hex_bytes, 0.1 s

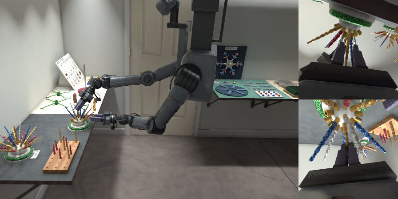R -456 690 1459, -55 70 -47, 65 1 -76, 9. L -353 749 1450, -100 -3 4, -4 9 -99, 23. Base. Camera 1594, 1 39 92, 100 -3 0

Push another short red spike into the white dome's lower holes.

800800800800800800FFF80684F73B84F84E838C04800800800
